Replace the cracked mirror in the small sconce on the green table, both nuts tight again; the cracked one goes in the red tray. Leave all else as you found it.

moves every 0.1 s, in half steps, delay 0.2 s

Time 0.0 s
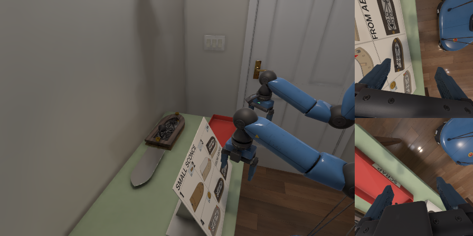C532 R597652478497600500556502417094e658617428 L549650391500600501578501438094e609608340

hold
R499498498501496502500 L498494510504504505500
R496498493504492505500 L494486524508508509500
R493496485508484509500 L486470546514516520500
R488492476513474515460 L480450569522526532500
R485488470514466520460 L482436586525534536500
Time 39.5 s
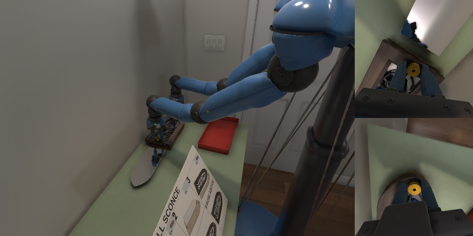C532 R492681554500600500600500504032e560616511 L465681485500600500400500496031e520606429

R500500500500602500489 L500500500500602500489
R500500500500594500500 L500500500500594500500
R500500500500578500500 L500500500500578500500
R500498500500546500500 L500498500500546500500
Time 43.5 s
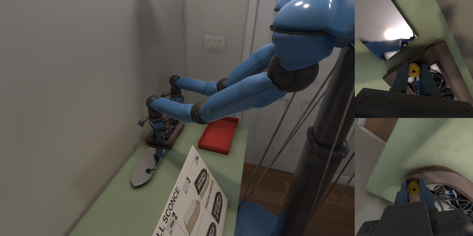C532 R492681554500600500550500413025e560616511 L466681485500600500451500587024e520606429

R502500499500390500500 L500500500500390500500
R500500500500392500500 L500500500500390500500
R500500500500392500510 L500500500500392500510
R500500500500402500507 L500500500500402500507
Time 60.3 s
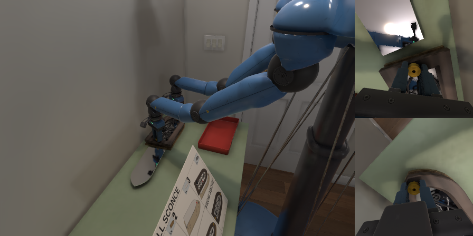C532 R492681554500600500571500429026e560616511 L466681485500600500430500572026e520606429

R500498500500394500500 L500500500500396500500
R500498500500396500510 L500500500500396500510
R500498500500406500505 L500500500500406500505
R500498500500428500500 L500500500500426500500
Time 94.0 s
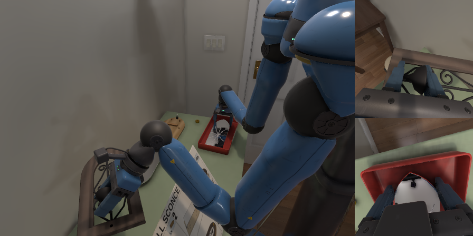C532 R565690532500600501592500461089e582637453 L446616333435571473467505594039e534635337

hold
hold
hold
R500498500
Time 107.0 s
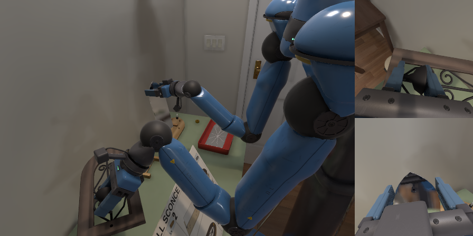C532 R467605486429524566568500573089e573638437 L446616333435571473467505594039e534635337

R517536536498562501500
R516536539499562498500
R514534540499564498500
R513532542497564499500
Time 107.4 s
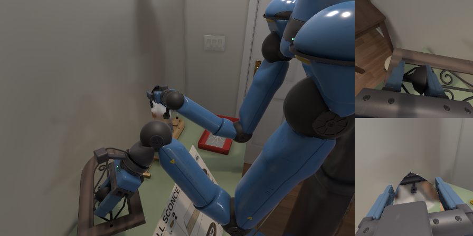C532 R471613493467524591594501534089e561636436 L445616333435571473467505594039e534635337

R510530541497560499500
R509526537497554499500
R507518529498542501500
R506512519498528501500
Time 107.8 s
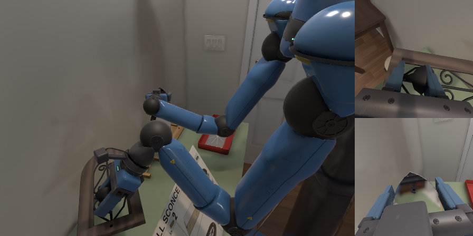C532 R473620502513524596599500487089e543629439 L445616333435571473467505594039e534635337

R506504509498514501500
hold
hold
hold
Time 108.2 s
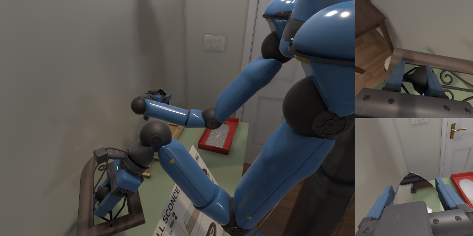C532 R474623507535524591593500464089e532622443 L445616334435571473467505594039e534635337

hold
R500500500
R500502500
R502508499
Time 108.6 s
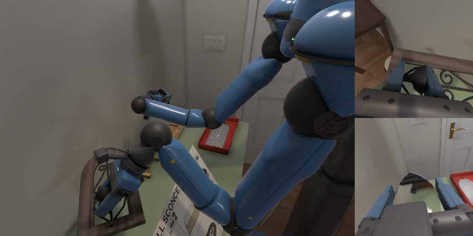C532 R475623507535525591593500464089e532622443 L445616333435571473467505594039e534635337

R502516499
R500528500
R501536502499502498500
R503538503497502499500
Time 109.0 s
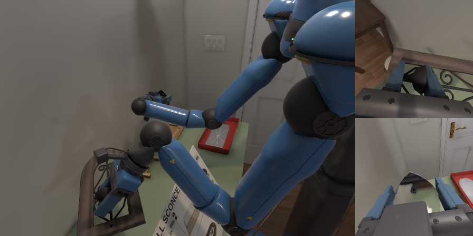C532 R474625507535525591593500464089e533622443 L445616333435571473467505594039e534635337

R505536507494500502500
R509532518487500505500
R516530535480500508500
R522534549470500512500
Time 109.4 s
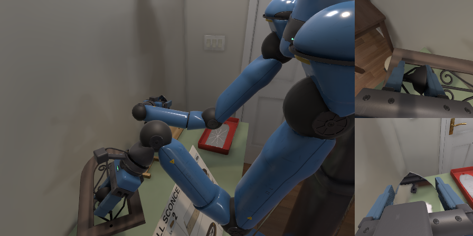C532 R475634508535526590593500463089e533622443 L445616333435571473467505594039e534635337

R526540559465500514500
R525548561461498516500
R523554558461500516500
R521558552461500516500
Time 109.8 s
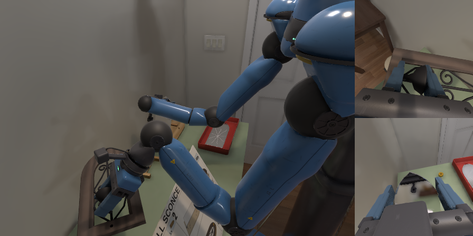C532 R478640516533544584593500463089e536624449 L446616333434571473467505594039e534635337

R519562546459500516500
R518562545461500516500
R518564538461500516500
R515562533463500515500
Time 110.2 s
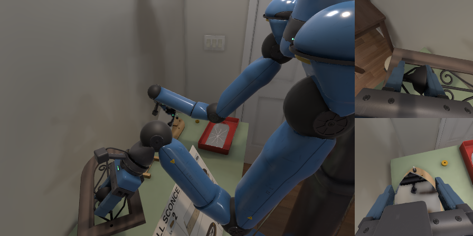C532 R483654530525574563593500463089e540624458 L445616334435571473467505594039e534635337

R512558525467500513500
R508552520470498512500
R509548516472498511500
R507546512472500511500
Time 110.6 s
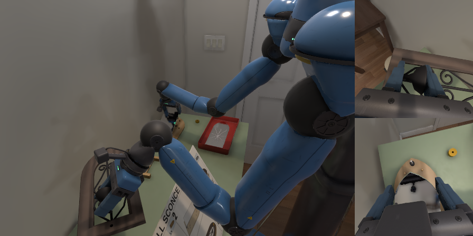C532 R486668538516591539593500463089e541621467 L446616334435571473467505594039e534635337

R506544509474500510500
R503538507478500511500
R504532505482500509500
R501526504485498506500
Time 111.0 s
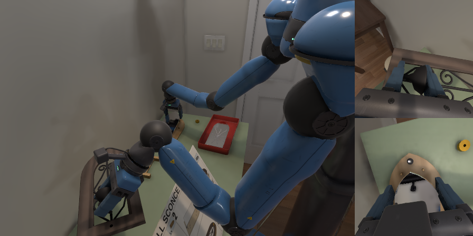C532 R488679541508598519593499463089e542618476 L445616333435571473467505594039e534635337

R500524500487498505500
R502520499489500504500
R503518501489500504500
R501512502493500503500
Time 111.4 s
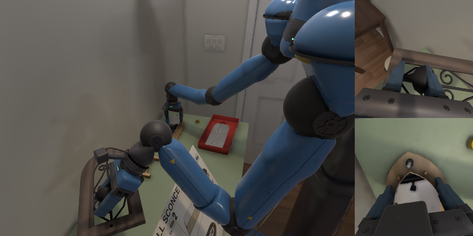C532 R488686542503600506593500464089e541613481 L445616333435571473467505594039e534635337

R502508499496500501510
hold
hold
hold
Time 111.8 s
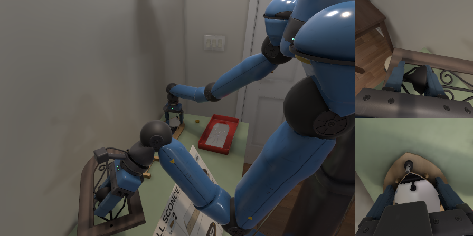C532 R488689542501600500593500463089e540610484 L445616333435571473467505594039e534635337

hold
hold
R500496500
R500488500
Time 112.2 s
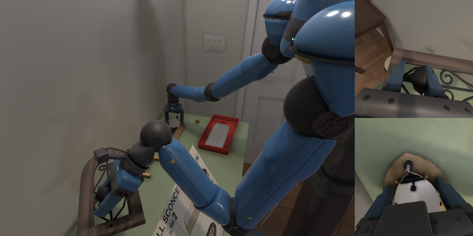C532 R488689542501600500593500463094e540610484 L445616333435571473467505594039e534635337

R502476499
R502460499
R500450500
R500446500498500501500
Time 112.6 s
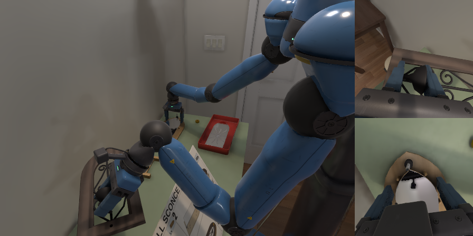C532 R488685542501600500593500463094e541611484 L445616333435571473467505594039e534635337

R502452499
R503464501
R500480500500500500500
R500490500
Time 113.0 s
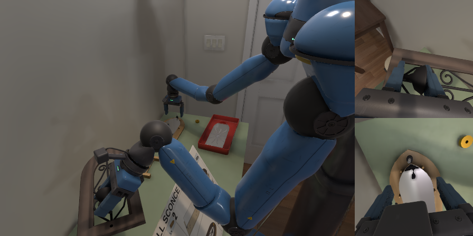C532 R488675542500600500593500463094e542613483 L445616333435571473467505594039e534635337

hold
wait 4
R498500501
hold
hold
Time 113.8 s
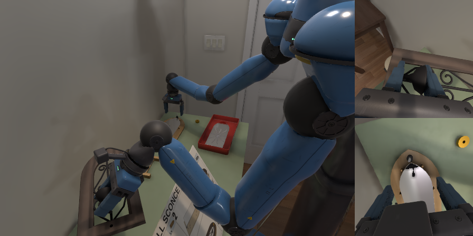C532 R488673542500600500593500463094e542613483 L445616333435571473467505594039e534635337

hold
B500499499
B500492496
B499482492
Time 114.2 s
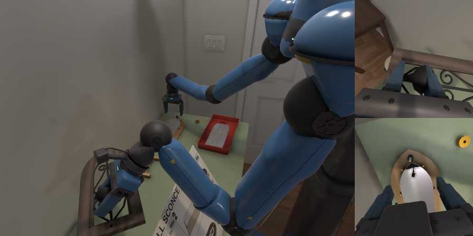C532 R488673542500600500593500463094e542613483 L445616333435571473467505594039e534635337

B498471487
B498462482
B497455479
B497452477
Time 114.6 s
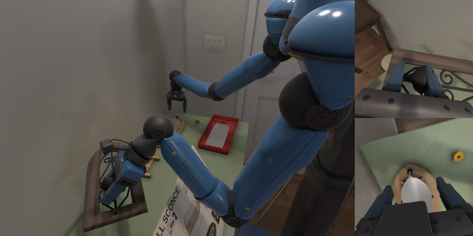C532 R493672550500600501592500461094e546613491 L446617342434571475469504595039e535635345

B497450477
R501496497 B497451477
B497455479
B497461481
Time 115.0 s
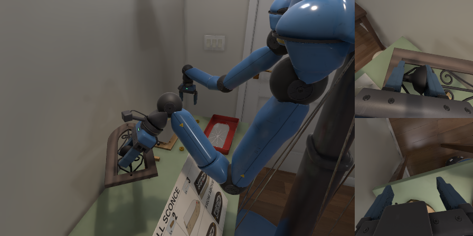C532 R515673581500600500589500454094e561613514 L452616378432571480476505597039e540635369

B498469485
B499479489
B500489495
hold
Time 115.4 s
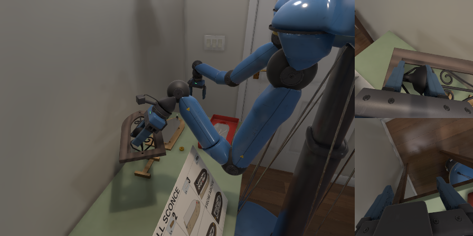C532 R531673601500600499586500450094e574613532 L457616401431570483481505598039e545635389

hold
hold
hold
hold
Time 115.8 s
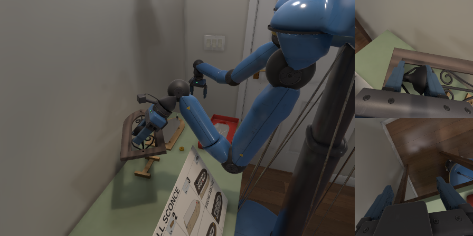C532 R532673601500600500586500449094e576613535 L457616402431571484482505598039e545635392

hold
hold
hold
L499500498
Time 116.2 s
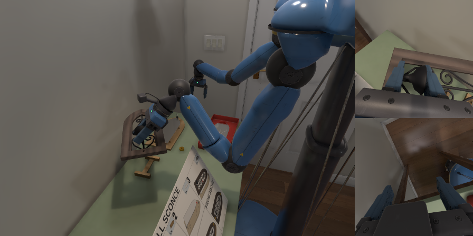C532 R532673602500600500586500449094e576613535 L458616403431571484482505598039e545635392

R498500497503500501500 L503504512503502501500
R496506498505500504500 L506512529503504501500
R493512497509500507500 L507524554501508502500
R489514493512498509492 L508534575501514502500
